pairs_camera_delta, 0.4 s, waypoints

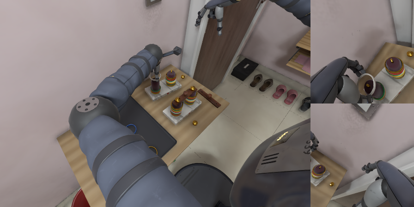R 235 -336 619, 3 57 82, -65 -61 45, 96, tips 15 -12 123, 24 105 124, 6 106 125, -10 40 66, -22 39 60. L -1 -149 712, 12 55 83, 27 78 -56, 53, tips 15 -11 125, 24 -78 126, 6 -79 125, -10 -41 59, -22 -40 54. Base. Camera 645, -3 -57 -82

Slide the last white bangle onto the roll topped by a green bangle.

R: position x=+0 y=+0 z=+0 thumb thumb_x=+0 thumb_y=+0 thumb_z=+0 index index_x=+0 index_y=+0 index_z=+0 middle middle_x=-1 middle_y=+0 middle_z=+0 ring ring_x=+0 ring_y=-1 ring_z=+1 little little_x=+1 little_y=+0 little_z=+0 | L: position x=+1 y=+18 z=+27 rotation rx=+0.4 ry=-0.1 rz=+0.4 grip=-14 thumb thumb_x=+1 thumb_y=-5 thumb_z=+0 index index_x=+0 index_y=+3 index_z=+0 middle middle_x=+0 middle_y=+3 middle_z=-1 ring ring_x=+0 ring_y=+0 ring_z=+0 little little_x=+1 little_y=+0 little_z=+1
